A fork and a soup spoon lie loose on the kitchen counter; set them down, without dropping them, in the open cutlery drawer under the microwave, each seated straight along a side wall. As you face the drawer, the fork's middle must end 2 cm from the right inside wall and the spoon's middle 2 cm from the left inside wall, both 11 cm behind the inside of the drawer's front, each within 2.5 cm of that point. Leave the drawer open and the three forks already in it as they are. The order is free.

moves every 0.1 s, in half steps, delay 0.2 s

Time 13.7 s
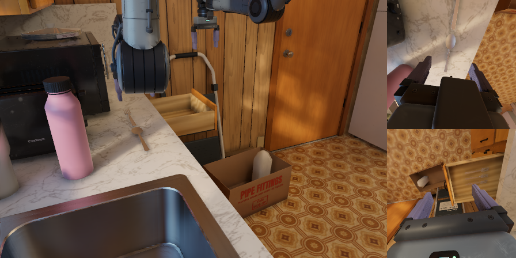C526 R512557578500600500407500462094e559512501 L451576468500600500593500538094e475532382

hold
B500499502
B499498506
B497496512
B496494518
B495491524
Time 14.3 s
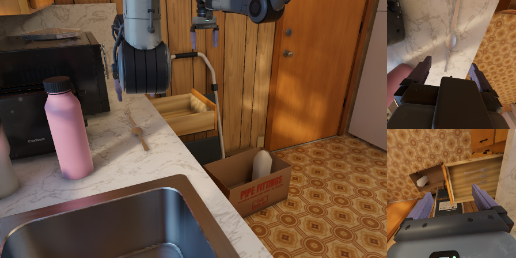C526 R510557577500600500408500461094e558512501 L451576466500600500592500539094e477532381

B494489530
B492487536
B491486541
B490484546
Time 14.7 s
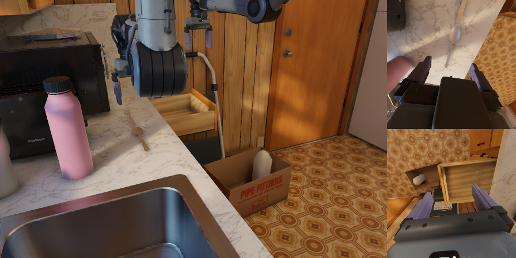C526 R501557573500600500412500453094e556512502 L453576458500600500588500548094e486532375

B490482551
B489480556
B488478560
B487477565
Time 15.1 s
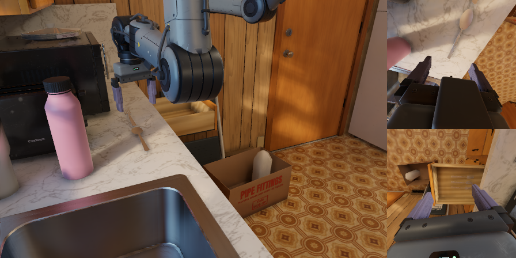C526 R486557565500600500420500440094e552512503 L457576443500600500580500561094e503532367

B487476568
B486474572
B485473574
B485472577
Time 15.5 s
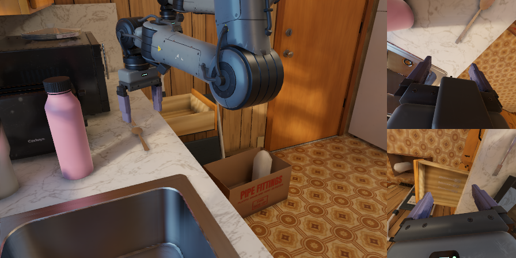C526 R469557551500600500435500424094e546512504 L466576425500600500565500576094e527532360

B485471580
B485471581
B484470582
B484470583
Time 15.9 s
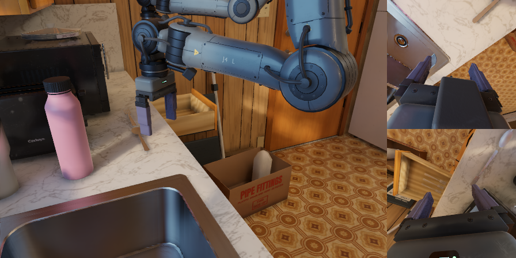C526 R454557530500600500455500411094e540512503 L481576407500600500545500589094e556532359

B484470584
B484470584
B484470584
B484470583
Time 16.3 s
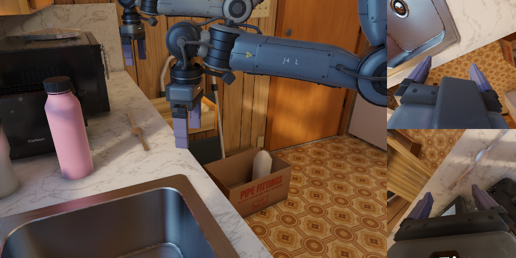C526 R443557504500600500479500402094e533512501 L501576393500600500521500598094e586532365

B484470581
B484471579
B485472578
B486473575
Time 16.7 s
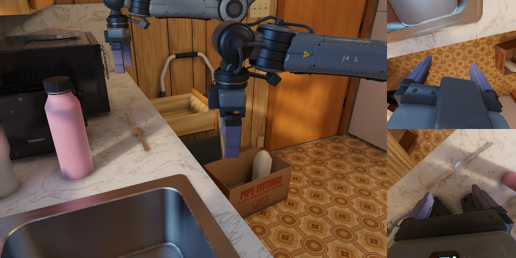C526 R440557478500600500504500400094e528512497 L523576384500600500496500600094e613532378

B486474572
B486476569
B487477565
B488478561
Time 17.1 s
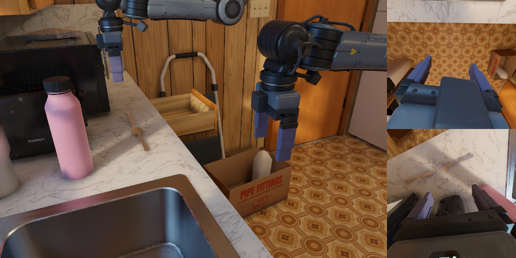C526 R443557454500600500527500404094e524512492 L545576381500600500473500596094e633532395

B489480557
B490482552
B490483547
B491485542
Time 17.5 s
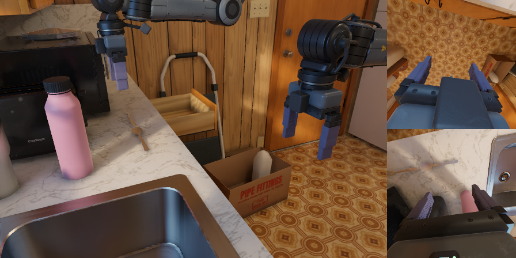C526 R448557436500600500543500410094e522512488 L561576382500600500457500590094e646532412

B492487536
B494489531
B495491525
B496493519
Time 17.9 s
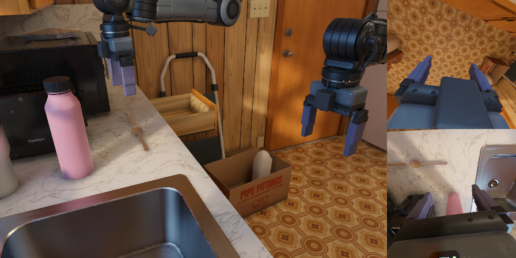C526 R454557425500600500553500415094e521512485 L572576385500600500447500585094e653532424

B497496513
B498498507
hold
hold
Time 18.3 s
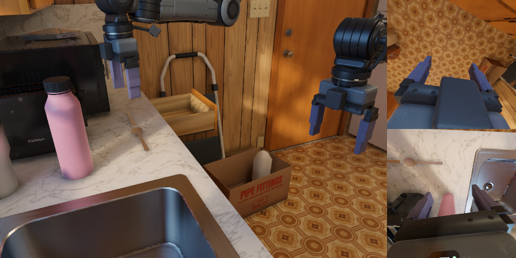C526 R456557421500600500557500418094e520512484 L576576386500600500443500582094e655532428

hold
hold
hold
R499506507498494501460
R497516515497486504460
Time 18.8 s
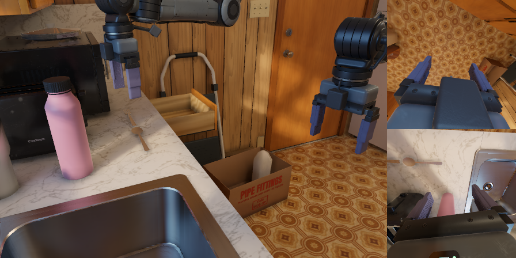C526 R456557421500600500557500418094e520512484 L576576386500600500443500582094e655532428

R496526525497478506460
R497530531495472507500
R495536537495468507460
R494538540496466509472
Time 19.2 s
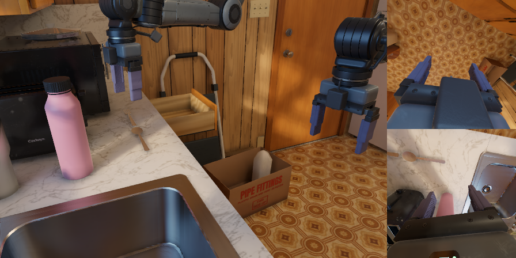C526 R455561426496600497569500428064e523517489 L576576386500600500443500582094e655532428

R496538539496466509500
R496540539498466508500
R494540540499464507500
R494538542501464506500
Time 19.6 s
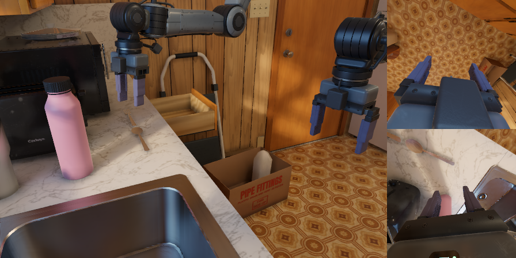C526 R454570434491599493585504448041e528523497 L576576386500600500443500582094e655532428

R495538541503466505500
R497540540505466504500
R497540540504464503500
R497542540505464502500
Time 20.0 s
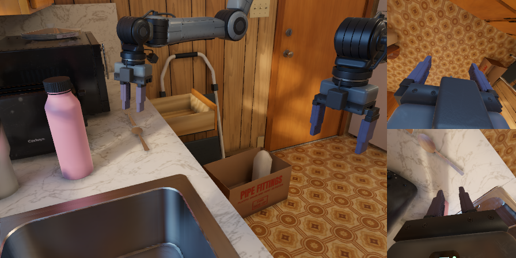C526 R453579444489599492596508473036e530526503 L576576386500600500443500582094e655532428

R497544540507466501500
R497546536508466498500
R500548532507464496500
R500548525506466494500
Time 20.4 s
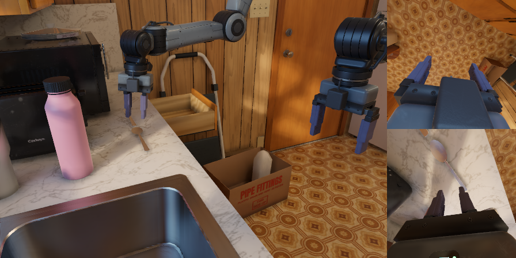C526 R453589452491599494600509501036e529526508 L576576386500600500443500582094e655532428

R500550521508468493500
R501546513508468493500
R500540509506472494500
R501532506504480495500
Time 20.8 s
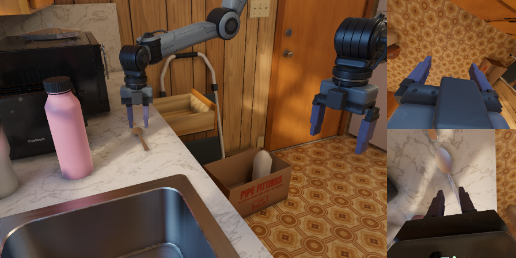C526 R453599457497600498596503527036e523524510 L576576386500600500443500582094e655532428

R502524503503488496500
R501518502501494497500
R500514500
R499508498
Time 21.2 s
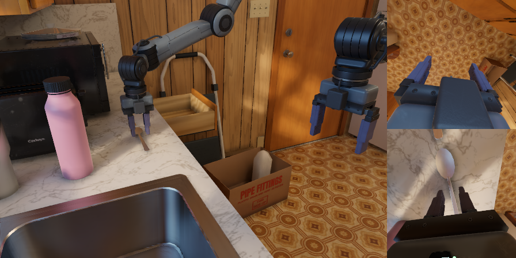C526 R453605458500600500593500537036e519521509 L576576386500600500443500582094e655532428

R500504500
R500502500
hold
hold
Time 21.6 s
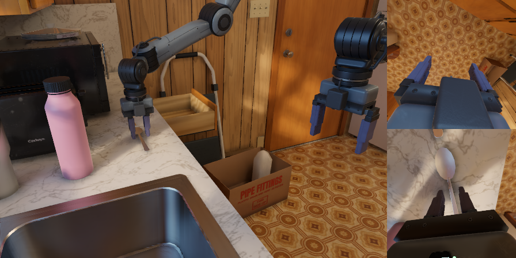C526 R453607458500600500593500537036e518521508 L576576386500600500443500582094e655532428

R500508500500498500500
R500516500
R500514500
R499508498
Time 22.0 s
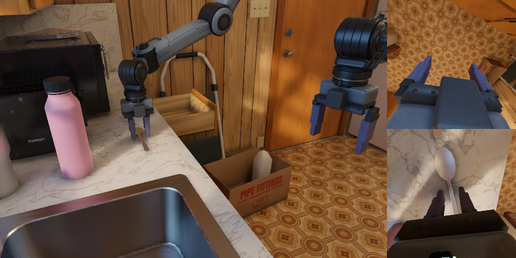C526 R453608458500600500593500538036e517520508 L576576386500600500443500582094e655532428

hold
hold
hold
R502502499500500500464
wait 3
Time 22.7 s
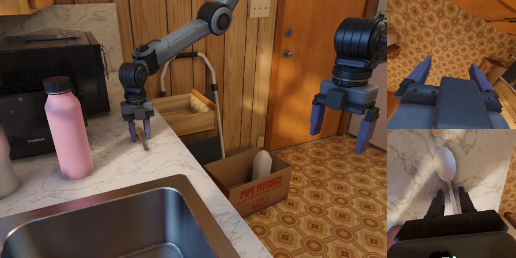C526 R453609458500600500593500538036e517520508 L576576386500600500443500582094e655532428

hold
hold
hold
hold
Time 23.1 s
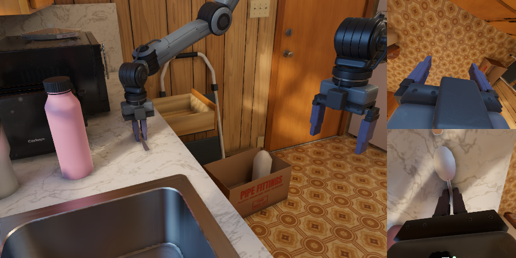C526 R453609457500600500593500538013e517520508 L576576386500600500443500582094e655532428

R500494500
R500482500
R500468500
R500456500
R500458500
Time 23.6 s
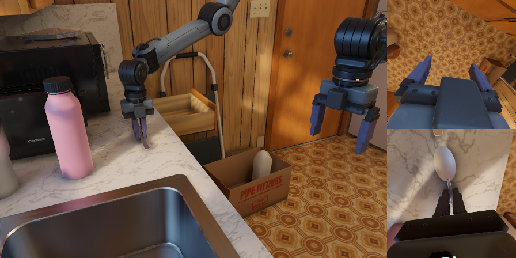C526 R453606457500600500593500538013e518521509 L576576386500600500443500582094e655532428

R498468501
R499482503
hold
hold
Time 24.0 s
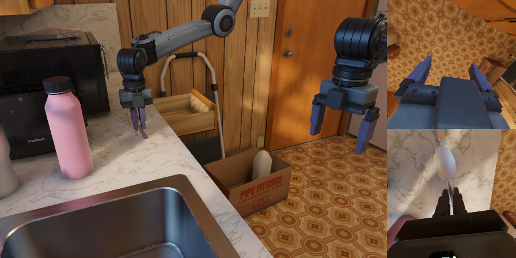C526 R453598458500600500593500538013e520522509 L576576386500600500443500582094e655532428

hold
hold
R505498513497494504500
R508498530497488506500
R514498550496480509500
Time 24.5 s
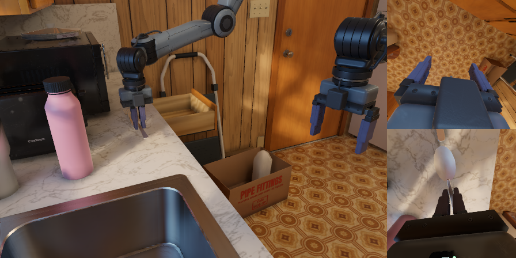C526 R453598458499600499592501540013e522523510 L576576386500600500443500582094e655532428

R513496561493474513500
R517496573494470515500
R520496578498468517500
R520496578498468517500
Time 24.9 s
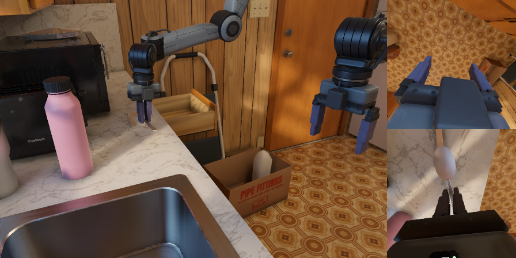C526 R457597472490599495582511556013e530529524 L576576386500600500443500582094e655532428

R520498578500468516500
R519498581502468515500e536492594
R520498582504468516500e533484596
R523498583508468514500
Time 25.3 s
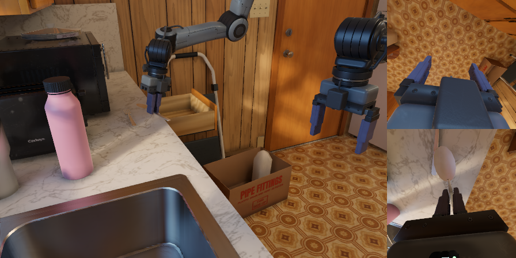C526 R461596489479597491564520574013e539529545 L576576386500600500443500582094e655532428

R523498583509468511500
R521500584509466509500
R522502586510466506500
R526502588511466503500
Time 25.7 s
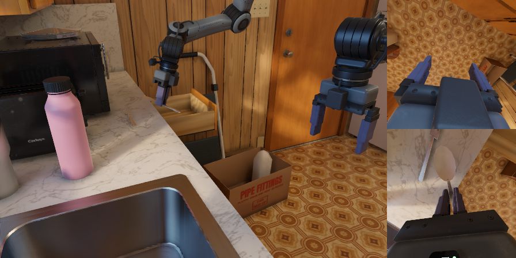C526 R466596507472596491541520589013e544522566 L576576386500600500443500582094e655532428

R526504588512466500500e515450569
R527504586510466497500
R528506583509468495500
R527506586509466491500
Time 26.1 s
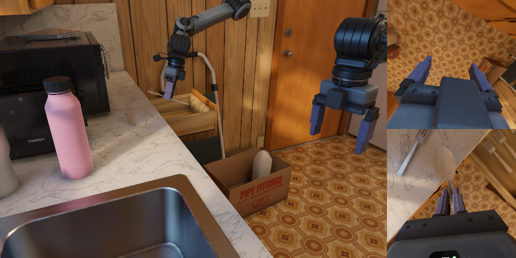C526 R472597527474596492516513598013e546510582 L576576386500600500443500582094e655532428

R528508583507466487500
R527506579501468486500
R529508578498468483500e492460527
R528508576497468481500
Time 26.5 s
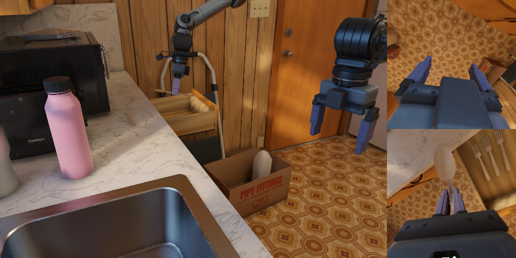C526 R478598545485598490492509599013e545499592 L576576386500600500443500582094e655532428

R528508571495470482500
R526506568492472482500
R528508562490474482500
R524510555492482490500
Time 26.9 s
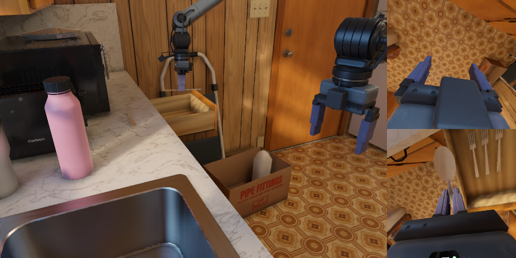C526 R485600561501599484470516594013e541491596 L576576386500600500443500582094e655532428

R522512547497492495500
R518514529
R510514510
R506510503
